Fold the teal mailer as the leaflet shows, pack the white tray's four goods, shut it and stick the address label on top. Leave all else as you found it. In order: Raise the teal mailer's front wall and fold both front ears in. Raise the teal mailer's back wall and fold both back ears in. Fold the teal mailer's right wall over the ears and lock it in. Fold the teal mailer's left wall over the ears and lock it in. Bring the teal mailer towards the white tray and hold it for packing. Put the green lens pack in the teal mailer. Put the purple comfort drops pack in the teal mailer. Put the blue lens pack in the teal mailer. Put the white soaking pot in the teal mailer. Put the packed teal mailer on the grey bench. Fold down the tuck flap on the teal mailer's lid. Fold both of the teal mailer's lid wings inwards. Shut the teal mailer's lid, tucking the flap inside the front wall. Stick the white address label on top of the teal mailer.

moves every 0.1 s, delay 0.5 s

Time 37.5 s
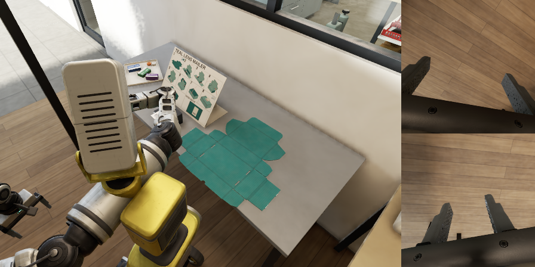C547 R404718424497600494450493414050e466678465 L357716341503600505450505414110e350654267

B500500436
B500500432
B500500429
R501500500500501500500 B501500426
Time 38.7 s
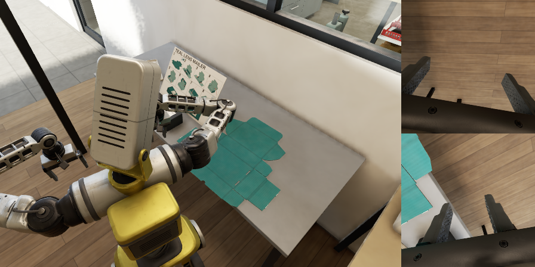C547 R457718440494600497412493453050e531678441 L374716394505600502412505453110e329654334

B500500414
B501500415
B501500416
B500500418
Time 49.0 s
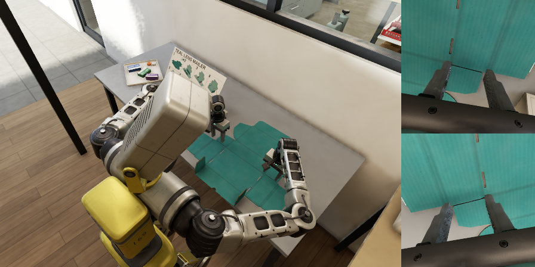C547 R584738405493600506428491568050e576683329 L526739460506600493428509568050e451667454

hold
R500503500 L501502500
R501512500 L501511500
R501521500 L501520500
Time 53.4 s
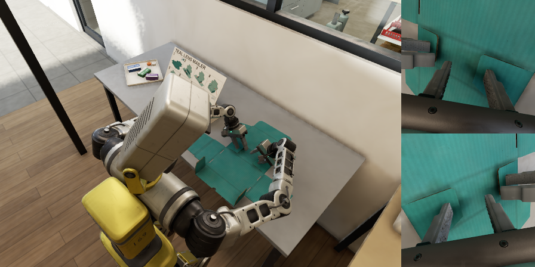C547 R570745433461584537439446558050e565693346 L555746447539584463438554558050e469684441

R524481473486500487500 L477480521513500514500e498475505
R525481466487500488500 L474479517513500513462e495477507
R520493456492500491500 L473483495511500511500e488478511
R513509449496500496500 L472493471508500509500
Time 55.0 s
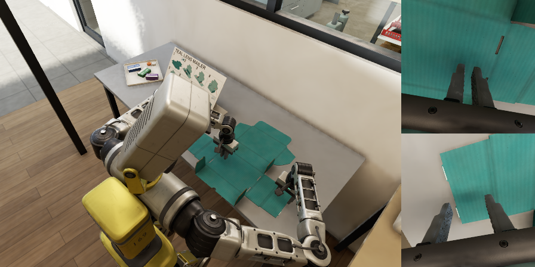C547 R591742377494600506427492568050e578682304 L531744432499600500427500568012e464668448

R500518500 L500520500
R500522500 L500521500e502508497
R500518500 L500515500
R499513500 L500512500
R499509501 L500510499
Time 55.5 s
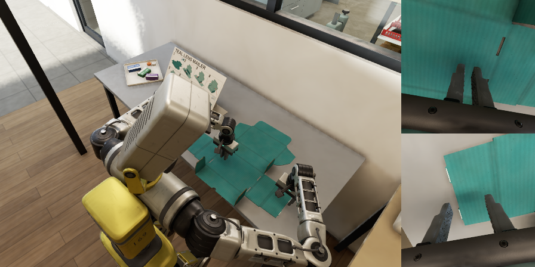C547 R591742377494600506427492568050e578682303 L531744432500600500427500568012e464669448

R500506501 L500510500
R500504501
R499502503
R497502504
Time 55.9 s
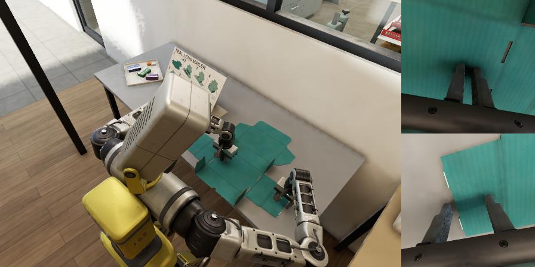C547 R591751376494600506427492568050e577685304 L531752432500600500427500568012e465672447

R496502505
R496502505
R497499504502500502500
R497495504504500504500
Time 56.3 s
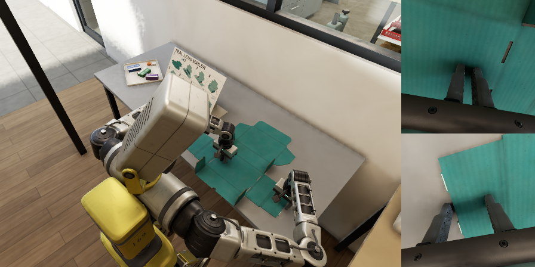C547 R590752377495600506427492568051e577686304 L531752432500600500427500568012e465673446

R497490504506500507500
R496487504508500508500
R495484505510500510500
R494481507511499513500
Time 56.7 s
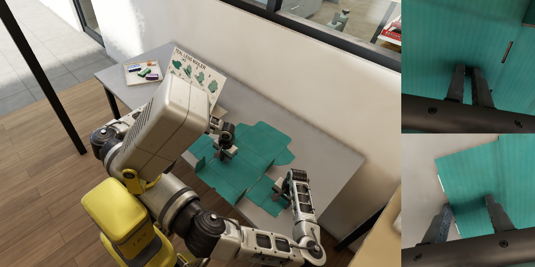C547 R589752377495600505427493568051e577687305 L531752432500600500427500568012e465673446

R492479508512499514500
R492480509513500513500
R491482510513500513500
R492484509511499512500
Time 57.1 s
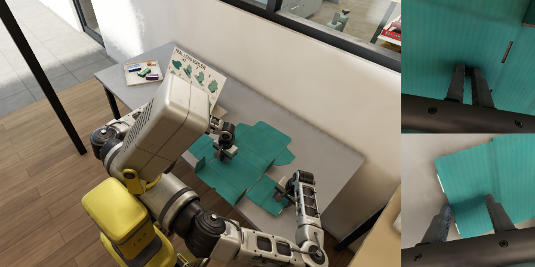C547 R589748378487598514429481568052e577686302 L531752432500600500427500568012e465673446

R498490503505499506500
R507499494499500500500
R512512490497500497500e500496496
R513525489496500496500
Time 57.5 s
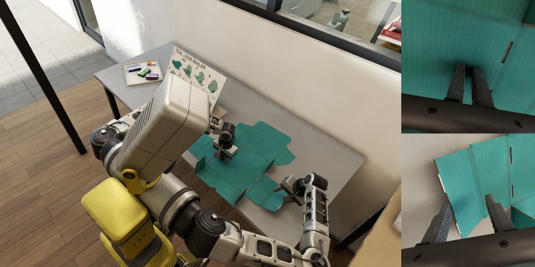C547 R587739379470591529434458563051e577684298 L531752432500600500427500569012e465673446

R509530493497500497500
R502528499499500499500
R496516505502500503500
R491503511505500505500
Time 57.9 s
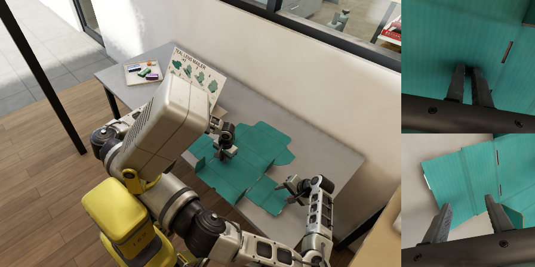C547 R588736379465588533436452560050e576684296 L531752432500600500427500569012e465673446

R488490513507500507500
R484482516507500507500
R485485516507500507500
R487490514507500507500
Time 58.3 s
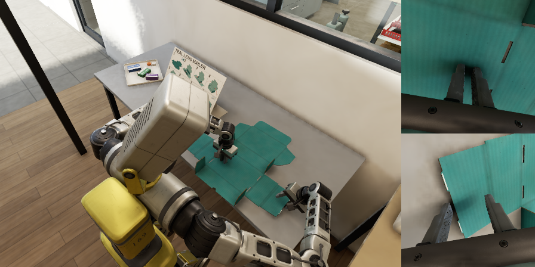C547 R590748376468590530435455561050e576686296 L531752432500600500427500569012e465673446

R490495511505500506500
R492496510504500505500
R494493508
R495487507
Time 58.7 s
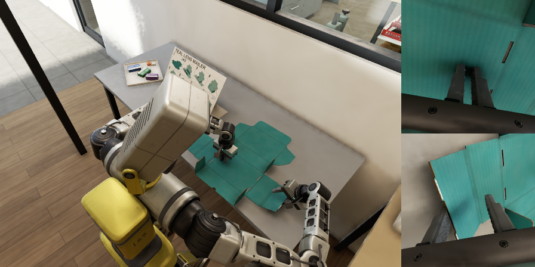C547 R585743381460583538439445557051e576687296 L531752432500600500427500569011e465673446

R493480508
R490475511
R485472516
R481473520
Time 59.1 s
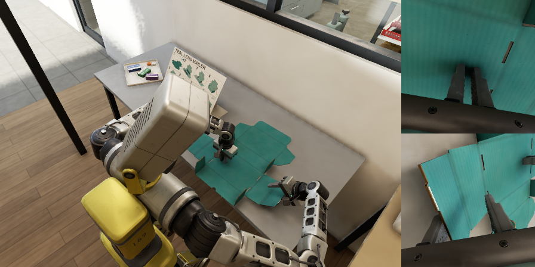C547 R581740386453577544444436553051e575689297 L531752432500600500427500569011e465673446

R476477525e504495515
R473483528e504497519
R470490531
R469498532
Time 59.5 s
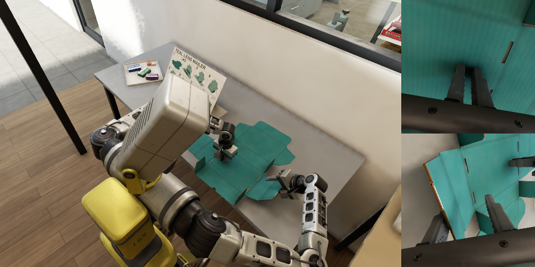C547 R577731389454577544444436553051e576687298 L531752432500600500427500569011e465673446

R470505531
R473511527
R484509516
hold
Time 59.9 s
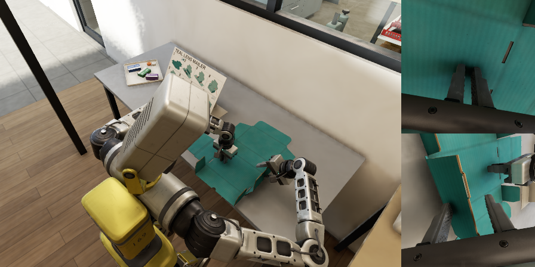C547 R566722400454577544444436553051e577685304 L531752432500600500427500569011e465673446

R501501501
hold
hold
hold
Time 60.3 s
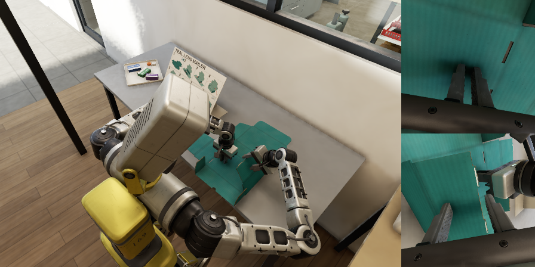C547 R553724411453577544444436553050e577688315 L531752432500600500427500569011e465673446

R502502502
R503503502
hold
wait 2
R507489494494500494500 L500489500
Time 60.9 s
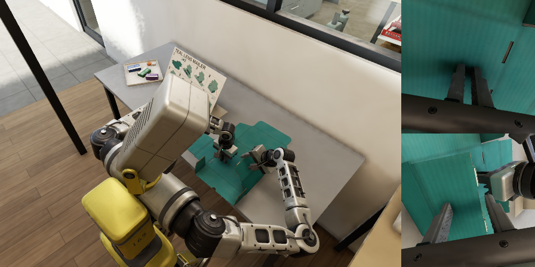C547 R553724412453577544444436553050e576689316 L531752432500600500427500569011e465673446

R514477488489500488500 L500469500
R517471485487500486500 L500452500e493472507
R515476484486499486500 L500451501500502500540e495471505
R515479484486499486500 L503459506500508500540
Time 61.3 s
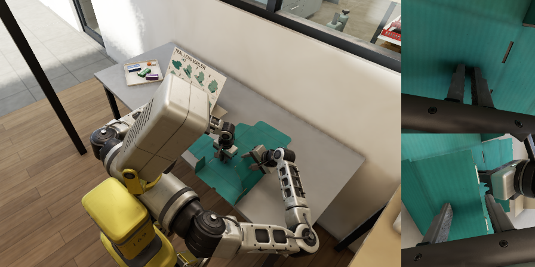C547 R553724412453577544444436553050e576689316 L531752432500600500427500569011e465673446

R512482485488498486500 L504470511500513500540
R500489487492493488500 L505481514500516500540
R488498490496487490500 L505489515500517500532
R481504492498483491500 L505494514500517500500
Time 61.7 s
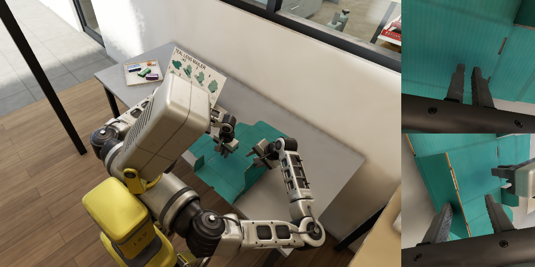C547 R559715407467589532435454561050e579681318 L531738432500600500427500569012e464667448

R478505493499482492500 L505496514500517500500
R476507494500482492500e500498503 L506497514500517500500
R473509495500482492500 L506497515500517500500
R468511497500482493500 L505497515500517500500
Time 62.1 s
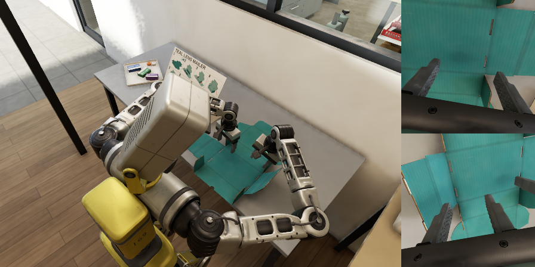C547 R561709401484597516424477561050e580673322 L533726437500600500442500582086e463660449

R465513499500482493500 L505498514500517500500
R462515500500482493500 L505499513501517500500
R460516500500482493500 L505499513501517500500
R459516500500483493500 L505499513500517500500
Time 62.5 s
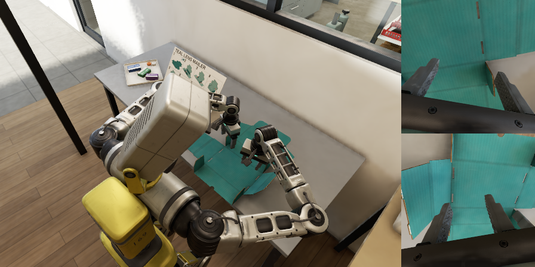C547 R552712398493599513408488539050e580673324 L535724443500600500464500593086e464660448

R460516501500483492500 L505500512500517500500
R460516501500482492500 L504501511500517500500e505500496
R460516501500482493500 L504503510500516500500e504500496
R460515502500482493500 L504503509500517499500e504501497
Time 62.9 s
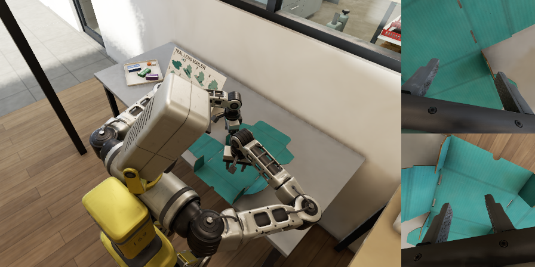C547 R536717397500599512401499512050e578674331 L537723449500600500489500599086e465661447

R461515503500482493500 L503505508500517499500
R465515505500482493500 L502506508501517500500
R470515507500483493500 L503507507501517500500
R474515509500483492500 L503507506500517500500
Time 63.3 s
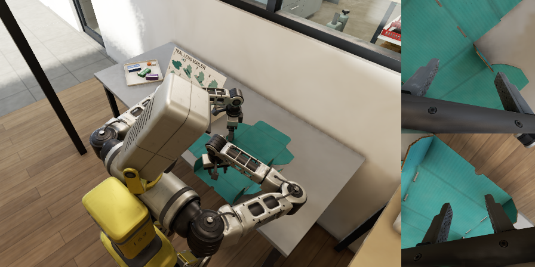C547 R519724397509599513402511486050e572677344 L539723455499600500514500599086e468661445

R477515512501482492500 L502508506500517500500
R479515514501482493500 L502508506500517500500
R481514514500483493500 L502508505500516500500
R485511511500487495500 L502506504500512500500
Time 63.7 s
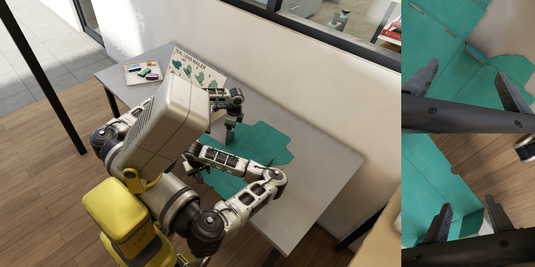C547 R503731398516597517411521461050e562680358 L540726458500600500539500592086e470663444

R491507507500491497500e488496509 L501504503500508500500
R496503504 L501502502500504500500
R499500502500499499500
hold
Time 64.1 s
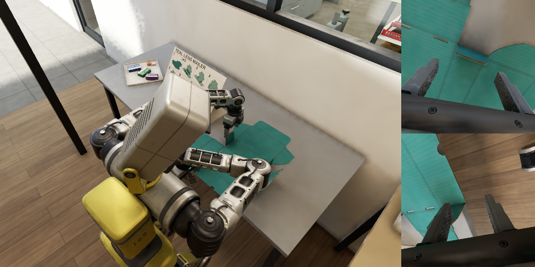C547 R493737403522595522427531439050e551681368 L541729461500600500561500580086e472665442

hold
hold
hold
R499500499
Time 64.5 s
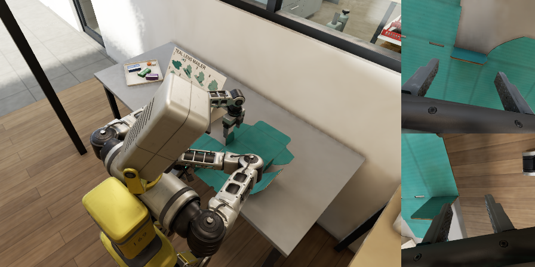C547 R490740406523594525435534432050e546680372 L542730462500600499569501573086e473667441

hold
R499500499
hold
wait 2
R497513504 L499520502500501500500
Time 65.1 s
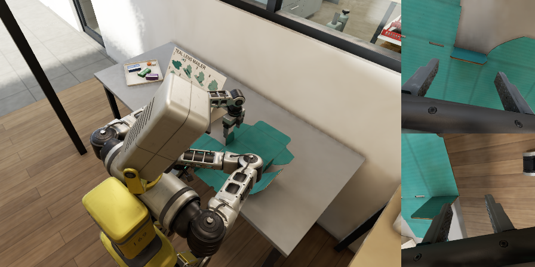C547 R490740406524594525436534432050e545679373 L542730462500600500569501573086e473667441

R495524508500501500500 L497537504
R499523509 L496536501500501500500
R503513507 L496521497
R506505506 L495510494e493500506
R507500507 L493502494
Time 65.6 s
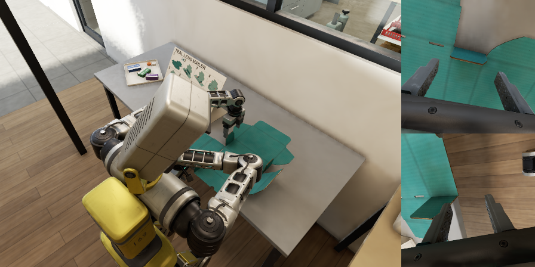C547 R489740406524594525436534432050e545680373 L542730462500600500569501573086e473667441

R508496507501500500500 L493496494
R509493508503500498500 L492493492
R511492510505501495500 L491491490
R513491512508501492500 L489490488
